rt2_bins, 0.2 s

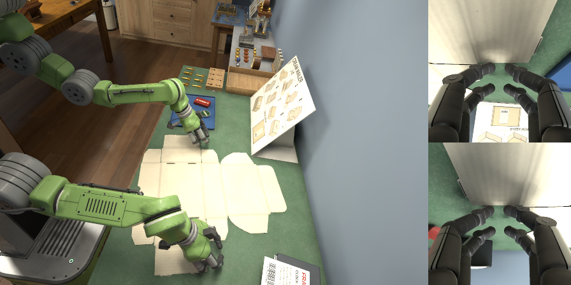R 767 -205 844, 50 10 -86, -20 98 -1, 13, tips 18 -15 146, 18 14 146, -18 14 146, -18 -15 146. L 677 229 844, 49 10 -87, -20 98 0, 13, tips 18 14 146, 18 -14 146, -18 -15 146, -18 14 146. Base. Camera 716 -443 1495, 1 71 -70, 99 10 12

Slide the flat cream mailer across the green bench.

0 106 125 128 128 128 122 224 128 128 128 128 128 128 128 128 128 128 128 128 118 126 128 130 127 122 224 128 128 128 128 127 129 128 128 128 128 128 128 128 128 128
